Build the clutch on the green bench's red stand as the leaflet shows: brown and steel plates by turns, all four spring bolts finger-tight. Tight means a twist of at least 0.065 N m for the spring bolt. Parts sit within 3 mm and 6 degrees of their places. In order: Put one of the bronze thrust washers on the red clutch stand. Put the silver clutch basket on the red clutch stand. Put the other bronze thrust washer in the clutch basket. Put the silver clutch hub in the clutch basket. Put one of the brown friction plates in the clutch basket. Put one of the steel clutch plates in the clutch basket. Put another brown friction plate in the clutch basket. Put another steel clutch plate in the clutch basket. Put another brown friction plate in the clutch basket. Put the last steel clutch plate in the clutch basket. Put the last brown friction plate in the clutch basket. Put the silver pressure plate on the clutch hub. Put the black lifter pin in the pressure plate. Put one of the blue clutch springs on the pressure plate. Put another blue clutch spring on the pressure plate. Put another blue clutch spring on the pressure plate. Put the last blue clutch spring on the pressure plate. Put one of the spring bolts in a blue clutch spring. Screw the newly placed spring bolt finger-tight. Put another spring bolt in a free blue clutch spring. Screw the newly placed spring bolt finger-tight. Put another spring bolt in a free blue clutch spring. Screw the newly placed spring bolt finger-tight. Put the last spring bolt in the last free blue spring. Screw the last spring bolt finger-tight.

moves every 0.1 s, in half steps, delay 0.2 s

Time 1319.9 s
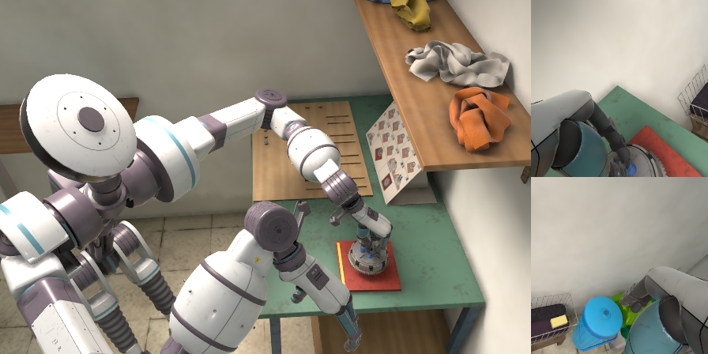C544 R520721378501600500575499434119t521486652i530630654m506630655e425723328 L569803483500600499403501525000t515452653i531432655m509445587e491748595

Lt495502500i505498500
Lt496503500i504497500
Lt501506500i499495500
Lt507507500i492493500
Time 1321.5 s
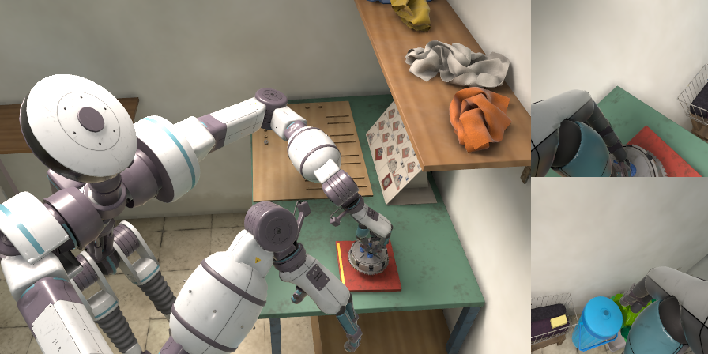C544 R520721378501600500575499434119t521486652i530630654m506630655e425723328 L569803483500600498403501525000t521455653i525430655m509445587e491748595

hold
Li502511496
Lt498501500i501500500
Lt497504500i502497500
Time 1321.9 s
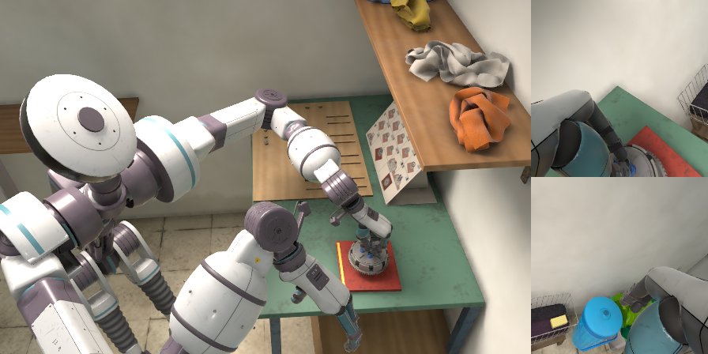C544 R520721378501600500575499434119t521486652i530630654m506630655e425723328 L569803483500600499403501525000t520454653i526430655m509445587e491748595

Lt497505500i502496500
Lt500504500i501496500
L500502500t503503500i498497500
Lt505501500i496498500
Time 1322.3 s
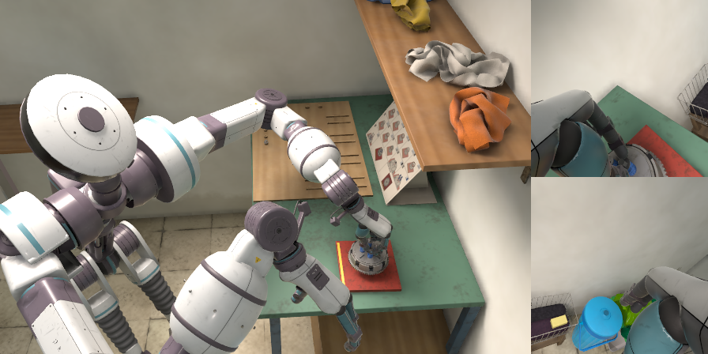C544 R520721378501600500575499434119t521486652i530630654m506630655e425723328 L569804483500600499403501525002t517458653i528427655m509445587e491748595

Lt505501500i496499500
Lt504498500i498502500
Lt502493499i500507499
Lt501488497i501513497
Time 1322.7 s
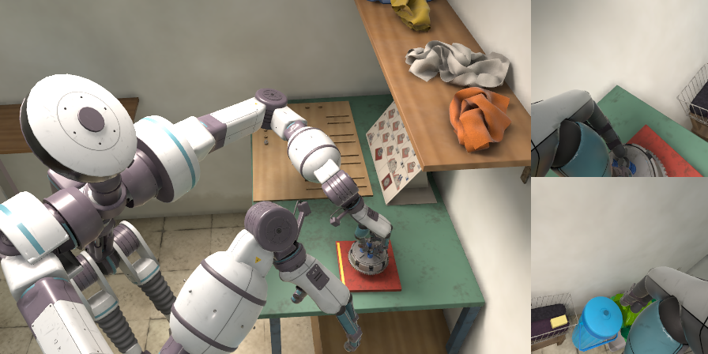C544 R520721378501600500575499434119t521486652i530630654m506630655e425723328 L569804483500600499403501525005t522460653i524424655m509445587e491748595

Lt501487497i502514497
Lt498489497i502512497
hold
hold
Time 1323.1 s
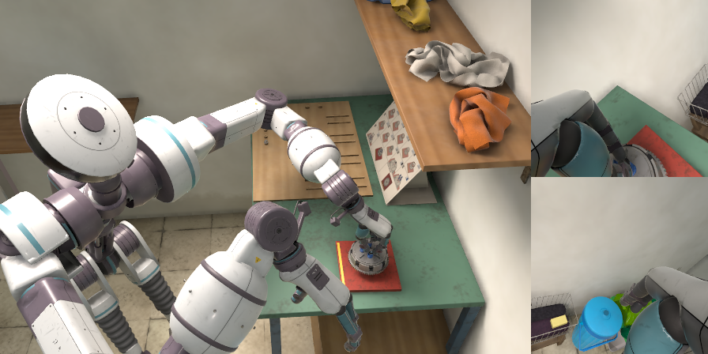C544 R520721378501600500575499434119t521486652i530630654m506630655e425723328 L569804483500600499403501525000t523456652i524429655m509445587e491748595

hold
hold
Li502511496
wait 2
Li502511496
Lt500502500i501498500
Lt500505500i501495500
hold
Li499497500
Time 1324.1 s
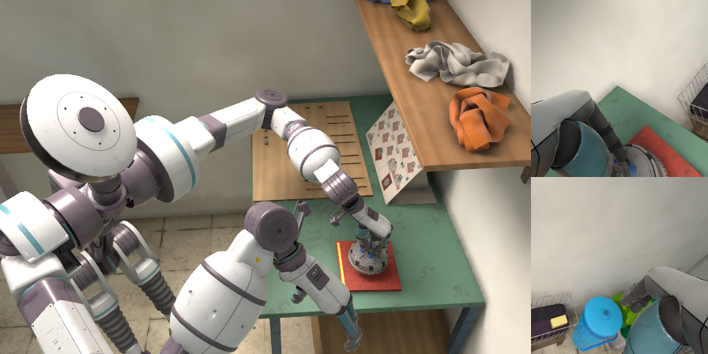C544 R520721378501600500575499434119t521486652i530630654m506630655e425723328 L569804483500600499403501525000t521455652i525429655m509445587e491748595

Lt501502500i498499500
Lt502501500
Lt502499500i499501500
Lt501495499i500505499
Lt501489498i501511498
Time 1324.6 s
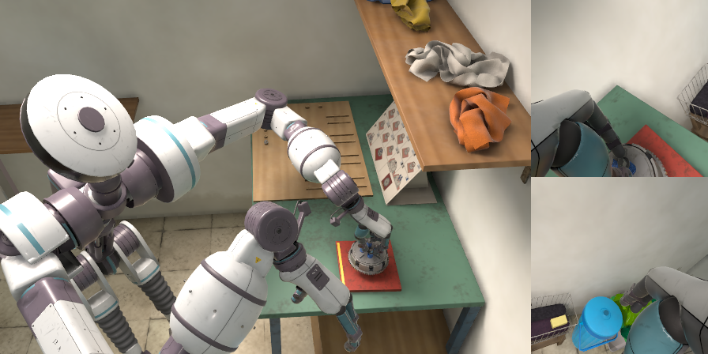C544 R520721378501600500575499434119t521486652i530630654m506630655e425723328 L569804483500600499403501525005t523460652i524425655m509445587e491748595

Lt501486497i502514497
Lt498489498i502513497
hold
hold
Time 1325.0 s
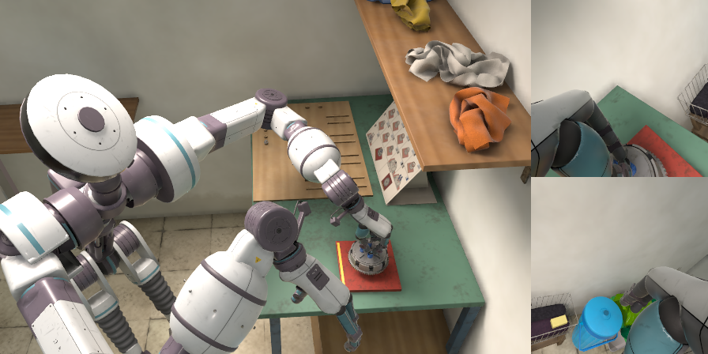C544 R520721378501600500575499434119t521486652i530630654m506630655e425723328 L569804483500600499403501525000t523455652i524429655m509445587e491748595

hold
Lt500490497
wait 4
Lt502491497i501509497
Lt502498499i501502499
Lt501504500i499496500
Lt501505500i500495500
Lt500504500
Lt499502500i501498500
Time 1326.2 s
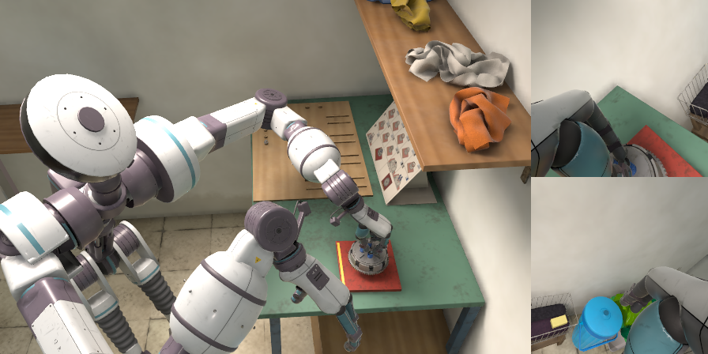C544 R520721378501600500575499434119t521486652i530630654m506630655e425723328 L569804483500600499403501525001t523457652i524427655m509445587e491748595

Lt498501500
Lt499500500
Li499500500m500500501
Lt500500501m500501505
Li499499500m500501505
Li500502500
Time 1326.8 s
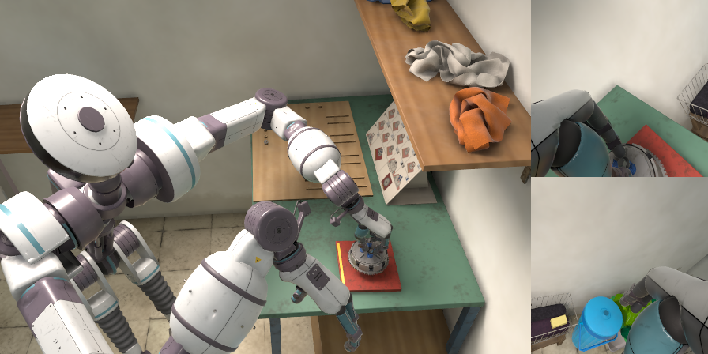C544 R520721378501600500575499434119t521486652i530630654m506630655e425723328 L569804483500600499403501525005t521460653i524424655m509445588e491748595

Lt500496500i500505500
Lt500494500
Li500500499
Lt500499500i500502500
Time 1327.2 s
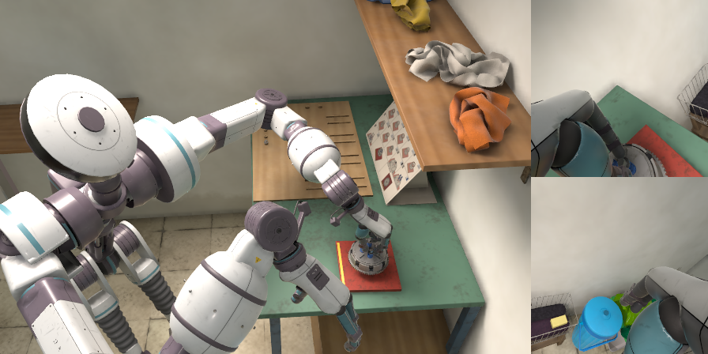C544 R520721378501600500575499434119t521486652i530630654m506630655e425723328 L569804483500600499403501525002t521458653i524426655m509446593e491748595

Lt500497498i501506498m500500499
Lt500495498i501508498m500500497
Lm500501496
Lt501495499i501506499m500500496
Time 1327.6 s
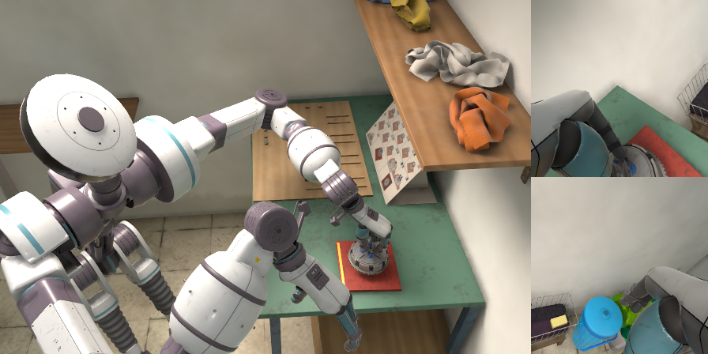C544 R520721378501600500575499434119t521486652i530630654m506630655e425723328 L569804483500600499403501525000t521456653i524428655m509446592e491748595

Lt501494498i501507498m500500496
Lt501493498i501508498m500500496
Lt501492498i501509497m500500496
hold
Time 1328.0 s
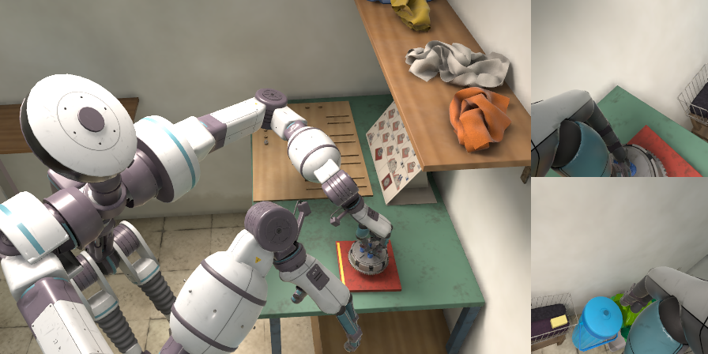C544 R520721378501600500575499434119t521486652i530630654m506630655e425723328 L569804483500600499403501525000t521455653i524429655m509446587e491748595

Lt501492498m500500496
hold
Lm500500497
Lm500499497
